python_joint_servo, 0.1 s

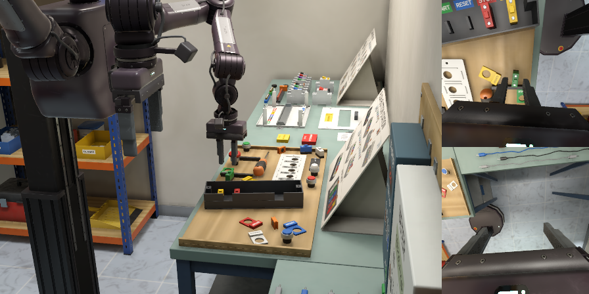R joints 3 139 -7 101 -74 47 104, 379 -481 403, 0 0 -100, 0 -100 0, 110. L joints 98 49 -124 123 -63 -11 -115, 354 199 82, 0 0 -100, -100 8 0, 29. Torso joints 828. Base. Camera 725 -1306 711, -24 91 -35, 97 24 -4
right.servo_j([0.044, 2.420, -0.130, 1.769, -1.291, 0.815, 1.812])
right.gripper.move(0.110)
left.servo_j([1.711, 0.863, -2.173, 2.145, -1.101, -0.184, -2.011])
left.gripper.move(0.029)
torso.move(0.828)
base.move(0.000, 0.000, 0.000)

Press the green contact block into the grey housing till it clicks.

right.servo_j([0.041, 2.420, -0.129, 1.767, -1.290, 0.814, 1.813])
left.servo_j([1.672, 0.921, -2.153, 2.132, -1.107, -0.209, -2.108])
